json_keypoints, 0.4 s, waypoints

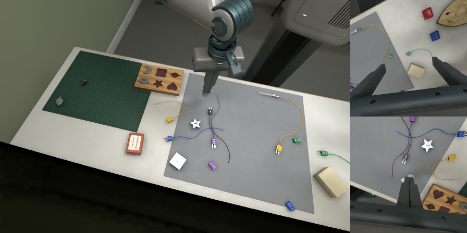R 504 -253 863, -1 0 -100, 54 -84 -1, 0. L 480 205 970, 0 0 -100, 0 100 0, 128. Base. Camera 864 -200 1359, -38 -18 -91, -48 88 3
{"right": {"points": [504.8, -253.1, 983.1, 498.6, -244.3, 863.2, 509.5, -261.3, 863.0]}, "left": {"points": [479.8, 205.4, 1090.4, 479.6, 279.4, 970.3, 479.5, 131.4, 970.4]}, "base": [0.0, 0.0, 0.000]}

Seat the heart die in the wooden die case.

{"right": {"points": [511.9, -326.0, 983.4, 501.9, -323.7, 863.5, 521.7, -327.7, 863.4]}, "left": {"points": [479.8, 206.3, 1090.1, 479.7, 280.3, 970.1, 479.6, 132.3, 970.1]}}
